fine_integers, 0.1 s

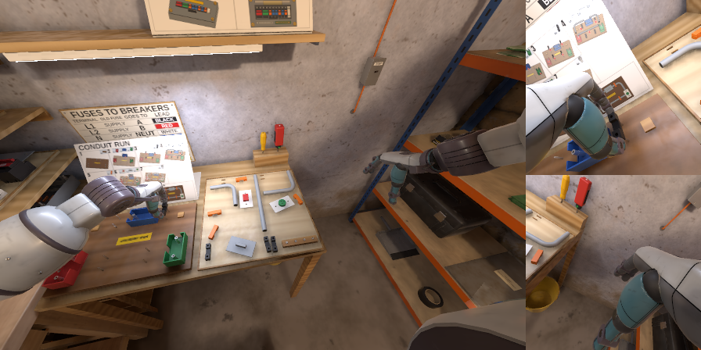R 501 -481 1064, 0 0 -100, 100 0 0, 119, tips 21 -14 152, 30 130 154, 6 130 155. L 596 332 940, 0 0 -100, -100 -5 0, 32, tips 21 -22 153, 22 -92 154, 9 -56 79. Base. Head -8 45. Camera 141 -11 1526, 70 -10 -71, -14 -99 0
50060,-48058,106395,22211,22217,9,11900,2126,-1355,15192,2996,12956,15361,573,13025,15452,59590,33188,94006,22775,-21602,27,3155,2117,-2193,15315,2210,-9225,15439,853,-5551,7881,0,0,0,-1360,7840

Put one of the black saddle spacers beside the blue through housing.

50046,-48062,106400,22210,22217,8,11900,2125,-1353,15192,2996,12954,15362,572,13022,15453,59595,33143,93956,22780,-21626,6,1615,2414,-4193,15014,2459,-7353,15054,855,-5473,7942,-10,16,0,-1360,7840
